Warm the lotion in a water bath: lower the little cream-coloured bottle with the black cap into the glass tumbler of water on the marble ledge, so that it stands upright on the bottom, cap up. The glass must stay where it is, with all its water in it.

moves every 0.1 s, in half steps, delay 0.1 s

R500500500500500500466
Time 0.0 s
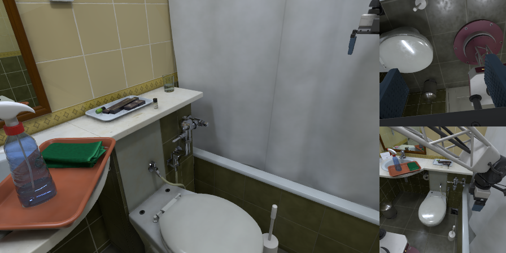C526 R638535435500600500580500440094e619415296

R490502502500498500500
R477506507500496500500
R455510516500492500500
R433516524502486501500
R415520530502482501500
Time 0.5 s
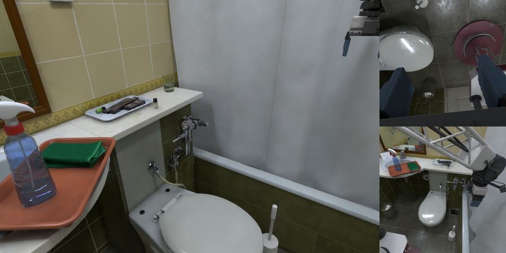C526 R633536436500600500582500443080e618416297

R402524533503480499500
R397524535503480499500
R395524534502480501500
R396524537504478502500
R396524537504478502500
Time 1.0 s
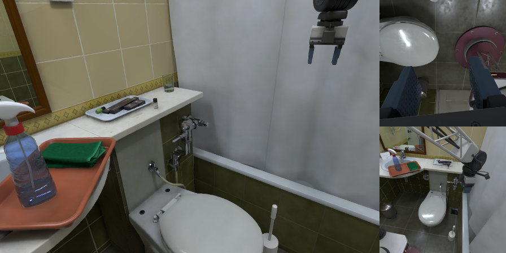C526 R605543446500600502592500460060e615417307

R394524536502480501500
R394524536502480501500
R396526537502478501500
R396522537504478502500
R395524534502478501500
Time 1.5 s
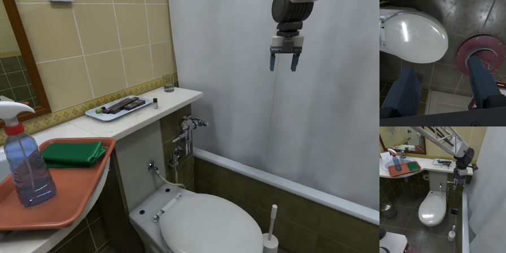C526 R580549454500600504597501477060e607421320

R397524535502480501500
R396526537502480501500
R396526537504480502500
R394524536504478500500
R395524534503478499500
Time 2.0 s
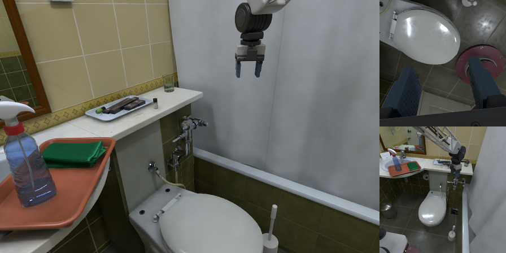C526 R549556465499600506600501498060e597426334

R397524535502480501500
R396524537502480501500
R396524537502478501500
R397526535504478502500
R397524535504480502500
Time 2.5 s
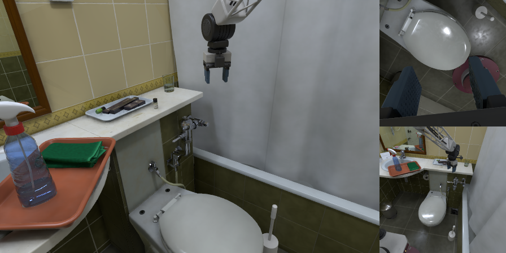C526 R520563474498600507598501518060e583434347

R395524534502480501500
R397524535502478501500
R396524537503478499500
R394524536504480500500
R397524535504480502500
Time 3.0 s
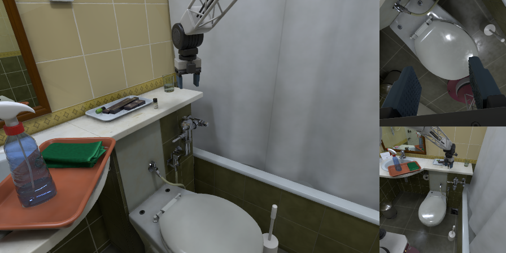C526 R492569483497600508593500537060e567445360

R400522532502486501500
R409522532
R421520526
R437516521
R455510516
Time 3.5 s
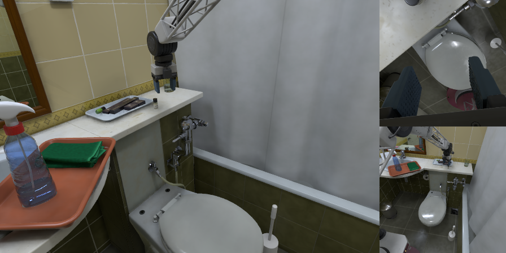C526 R468575491496600509590499544060e552458370

R471506510
R484504506
hold
R500502500
hold
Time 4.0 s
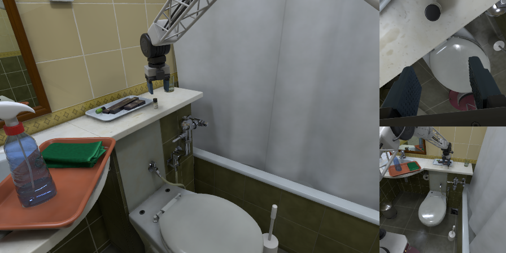C526 R462576493496599509590500544060e548462373

R500500500500498500474
R497502507505498503500
R490506522512500508500
R480512537519500511500
R474516550529500514500
R471518551527498513500
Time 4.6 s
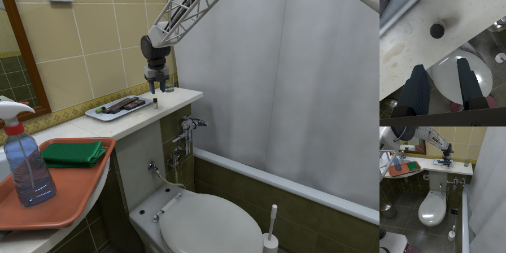C526 R459578499490598520589500545034e547463373

R476520546518498509500
R481526535
R486528524504500502500
R493530514
R497526507
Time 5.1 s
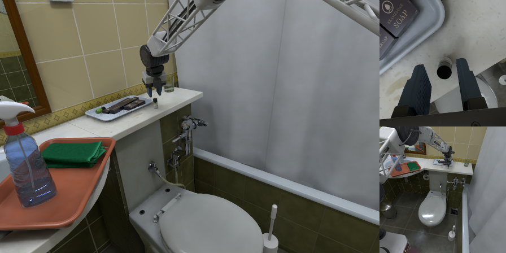C526 R454585509485594530589500546034e544470378

R499518502
R500514500
R500508500
hold
R500500500500500500483
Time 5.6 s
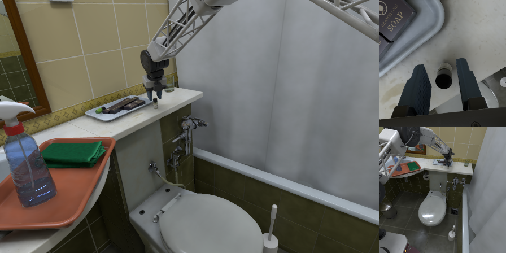C526 R454589509484594531589500546034e543472380

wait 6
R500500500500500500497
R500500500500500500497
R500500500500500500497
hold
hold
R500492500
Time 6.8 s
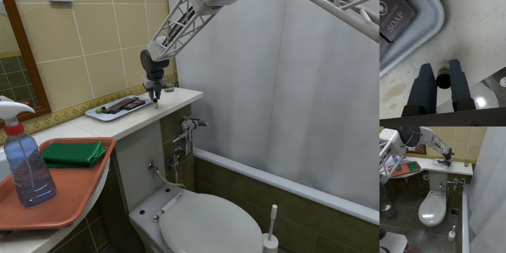C526 R454588509484594531589500546019e543472380

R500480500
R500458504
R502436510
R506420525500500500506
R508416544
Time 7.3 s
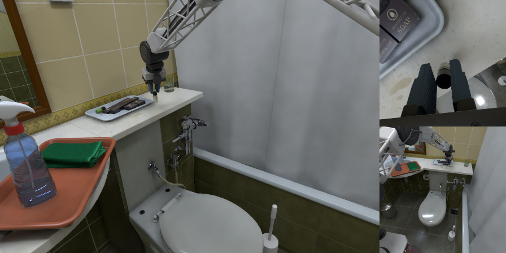C526 R454578511484594531589500546020e545470378

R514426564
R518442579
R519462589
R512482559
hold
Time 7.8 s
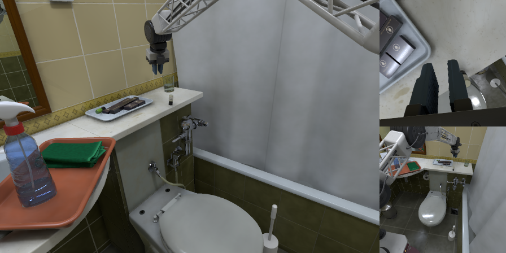C526 R458563528485594530589500546016e547473386

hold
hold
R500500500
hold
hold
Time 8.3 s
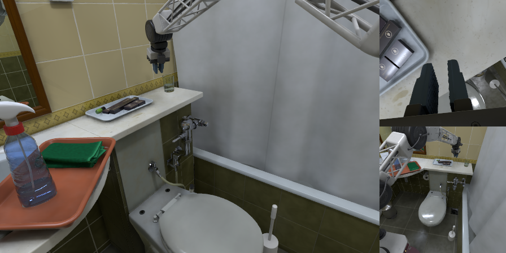C526 R458562530484594531589500546016e547475387

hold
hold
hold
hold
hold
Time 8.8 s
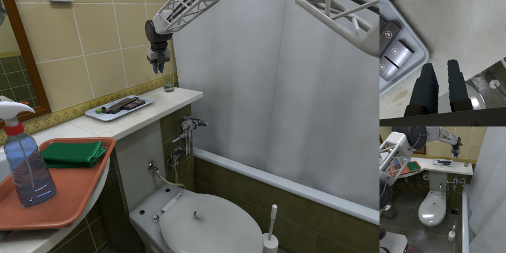C526 R458562530484594531589500546016e547475387

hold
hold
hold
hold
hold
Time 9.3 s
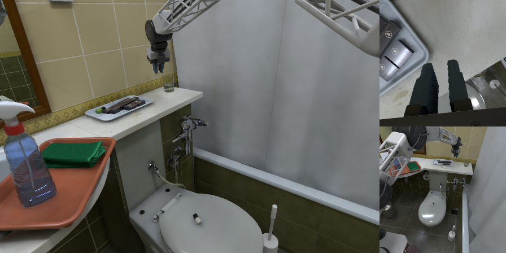C526 R458562530484594531589500546016e547475387

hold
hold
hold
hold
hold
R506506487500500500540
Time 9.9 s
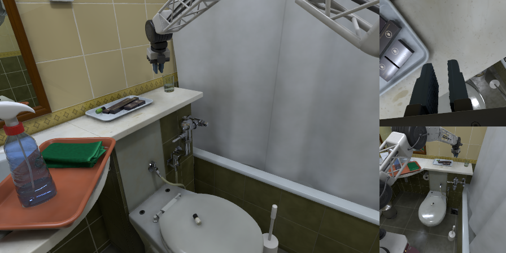C526 R458562530484594531589500546016e547475387

R514512471498500499540
R523520447496500498540
R533528427491500496540
R540530413486500493534
R545538402478502490500
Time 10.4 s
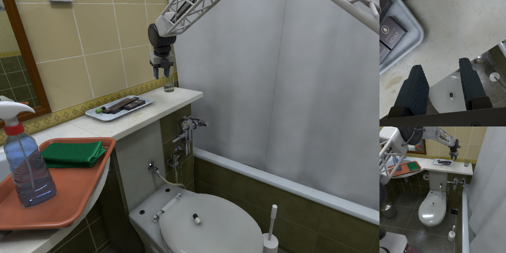C526 R463566520486595528589500546040e550468381

R545540397477502489500
R545540397475502488500
R545542397475502488500
R544544399474500490500
R541550400474500490500
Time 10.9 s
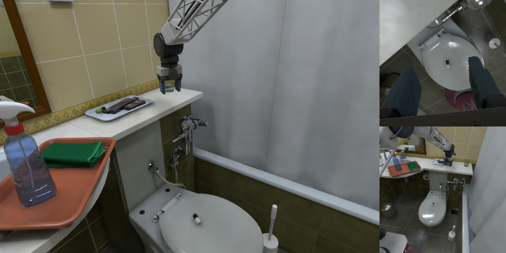C526 R476578491496600506590500544060e555458371

R539556404475502488500
R538560407475502488500
R537570409475502488500
R534574414475500488500
R531580422475500488500
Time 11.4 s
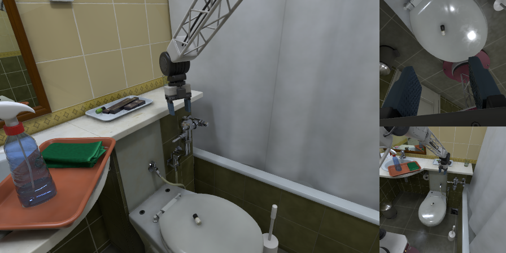C526 R486592468505599486590501543060e556456367

R528586427475502488500
R525590434477502489500
R520594441476502491500
R517600446476502491500
R514602456477500489500
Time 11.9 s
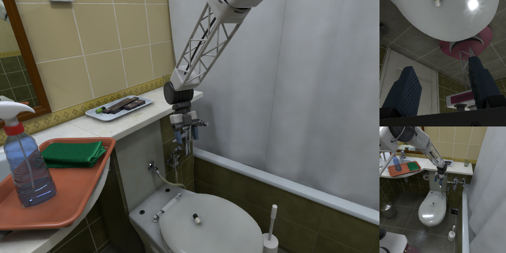C526 R494618447516591462591501541060e551463372

R510604460477500489500
R507608466477502489500
R504608473477502489500
R500608482477502489500
R498610486478502490500
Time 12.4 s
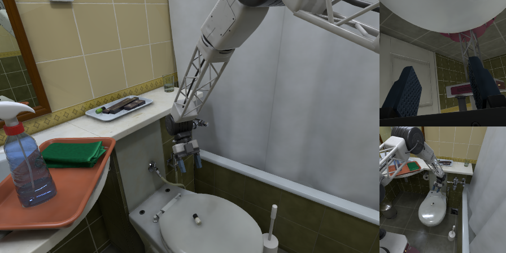C526 R496646439524579444592500540060e541483384

R496612489484500492500
R495610491489500495500
R495604493
R495596496
R497580496
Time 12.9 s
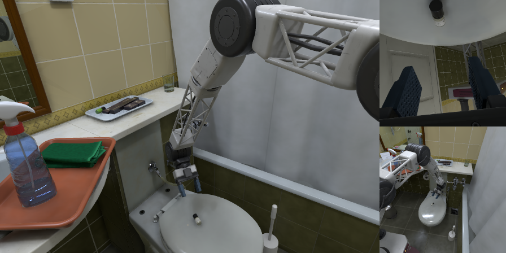C526 R494675436528571435592500540060e532508396

R497562496
R496540498
R498526499
R499512502
hold
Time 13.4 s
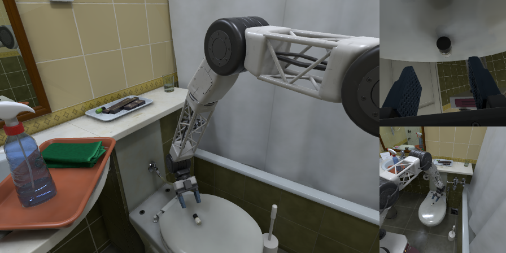C526 R494688435528571435592500540060e529520400

hold
hold
R505498489500500500485
R513498477
R517504468500502500500
R521512466
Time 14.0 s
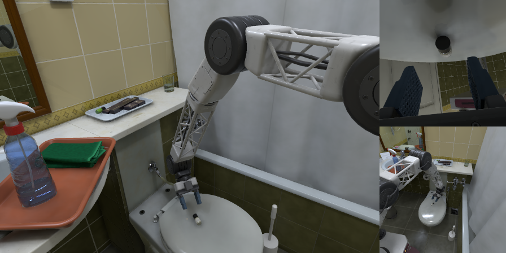C526 R495688433528571435592500540050e529519399

R516524470
R511528481
R505528489
R503524495
R502516496
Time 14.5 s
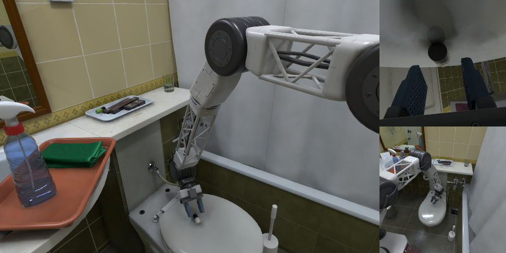C526 R499693427527571435592500539045e529520399

R501510498
R500506500
R500502500499500502470
hold
hold
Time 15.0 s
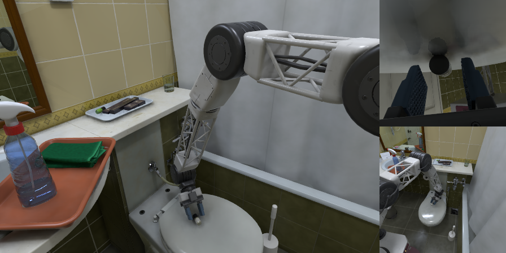C526 R499696426527571435592500539045e528523399

hold
hold
hold
hold
R500500500500500500493
R500500500500500500504
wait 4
R500486500
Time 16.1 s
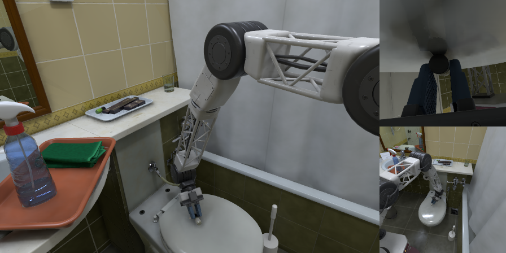C526 R499696426527571435592501539019e528522399

R499466502
R500440504
R500420504
R498402508506500501500
R498394508512500503500
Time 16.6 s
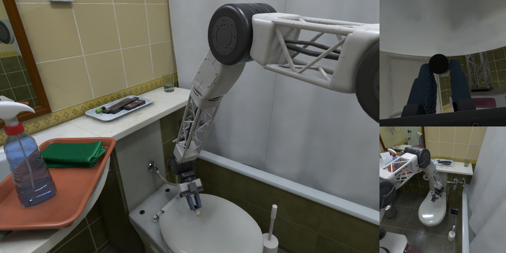C526 R499682427527571435592501539019e531513396

R497390510520500509500
R497392510527500513500
R497392512531498515500
R496392513531498515500
R494392517532498513500
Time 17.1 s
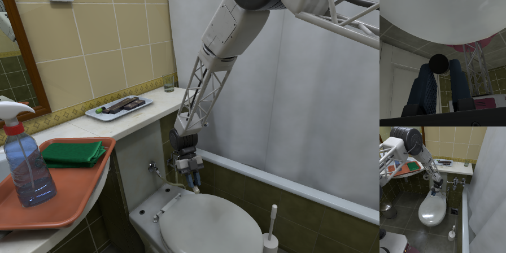C526 R498653430519586453592501539019e540484382

R495392520532498513500
R493392523531500515500
R491392529532500516500
R490394535533498514500
R487396540532498513500
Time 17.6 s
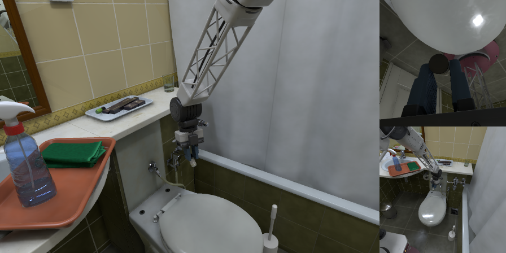C526 R496624436506598481591502541019e553460364

R486400549531498515500
R482402556532498516500
R480406566532500516500
R477414576531500515500
R475426585532498513500
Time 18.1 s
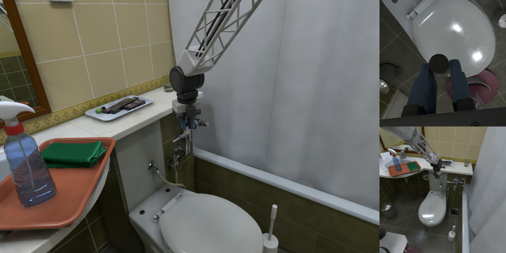C526 R492598451493599510591502542019e563446351

R472438591533498514500
R468448600532498516500
R468460604532500516500
R465474610532500516500e486518538
R464484612533498514500
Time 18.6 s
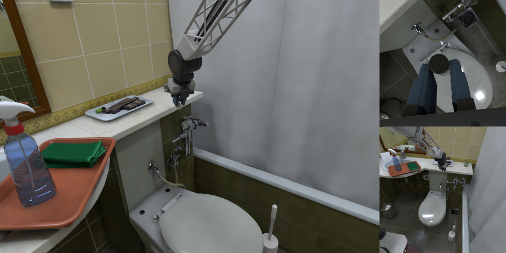C526 R484583477480590538590501544019e565446352

R466496612533498514500
R466500612532498516500
R466504608529500514500
R467506602522500510500
R470506596513500506500
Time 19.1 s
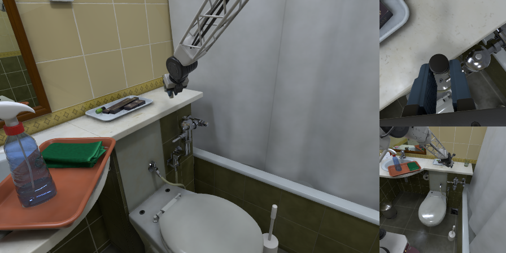C526 R474581507469574560589500545019e560456365

R475508590
R476508582
R477506576
R479508567
R482510560
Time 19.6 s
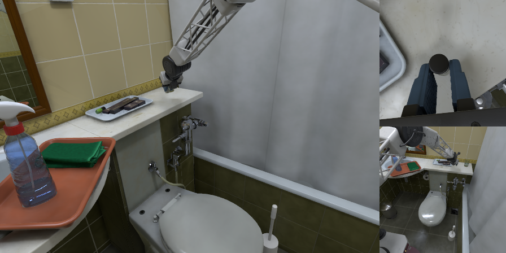C526 R467582529468571563589500545019e554469380

R487520547
R490528535
R495536520
R497534510
R498530504
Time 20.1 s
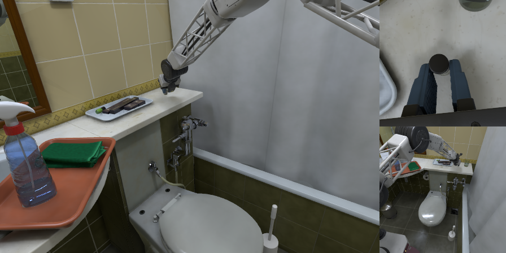C526 R465589539468571563589500545019e550478389

R500524500
R501518498
R500512500
hold
R500502500
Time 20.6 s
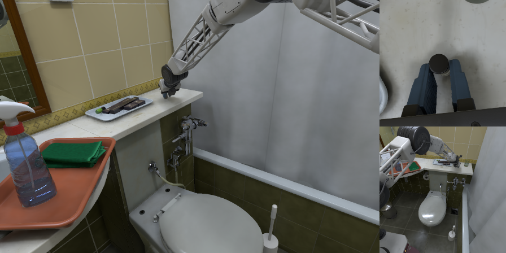C526 R464594539468571563589500545019e549481391

hold
hold
hold
hold
R500502500
hold
R500504500
hold
R500500500
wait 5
R500500500500500500521
hold
hold
hold
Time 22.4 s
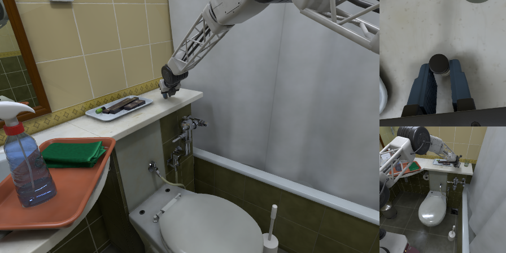C526 R464594539468571563589500545019e549481391

hold
hold
R501498498500500500519
R504490491
R510480483
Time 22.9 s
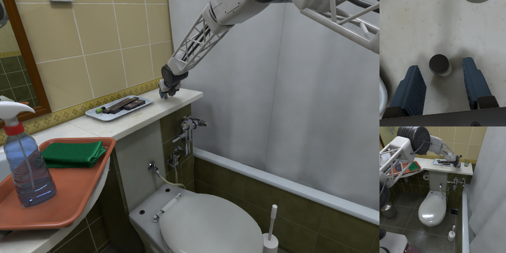C526 R464594539468571563589500545055e549481390

R513470477493500497500
R512466475484500492500
R509468480475500488500
R505474489469500485500
R501474498468500484500
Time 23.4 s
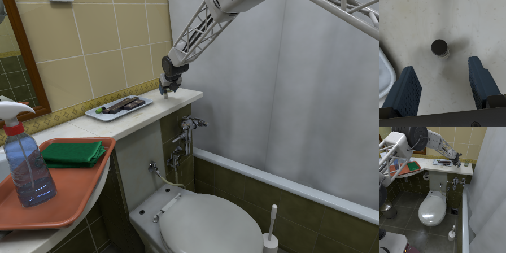C526 R467587534472579555589500545059e552475387

R499476502468498483500
R499476502471498486500
R499482502477500489500
hold
R500498500496500498500
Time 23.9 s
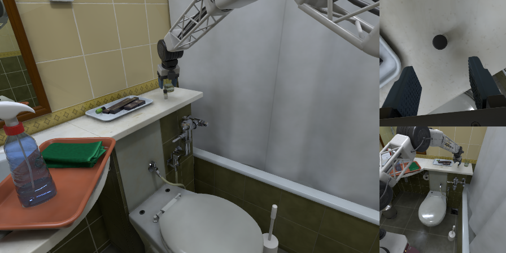C526 R467581533483593532589501546059e550478391

hold
hold
R494500513500500500475
R487502527
R483508536
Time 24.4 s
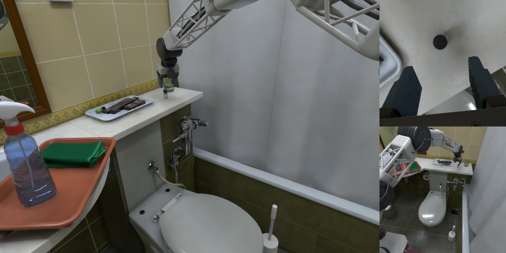C526 R467580534484594530589501545059e549479392

R482512538
R484520532
R487526523
R492526512
R498522504
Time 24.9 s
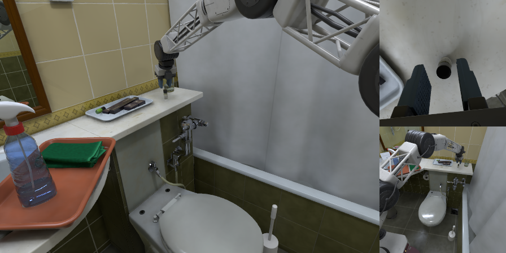C526 R463585543484594530589501545034e546489399

R500518500
R500512500
hold
hold
R500500500501500498482
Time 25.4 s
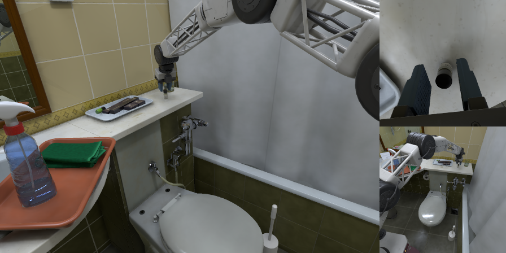C526 R462589543484594530589501545034e545491400

R500500500
R500500500500500500500
hold
hold
hold
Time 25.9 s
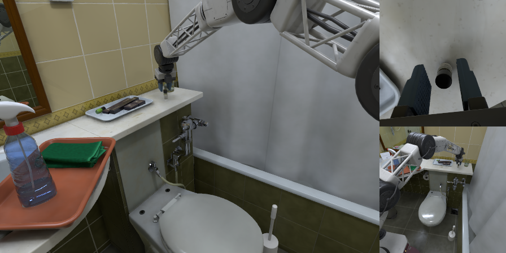C526 R462589543484594531589500545028e545491400

hold
hold
R500500500500500500495
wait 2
R500486500
R500470500
R500446504
R502430510
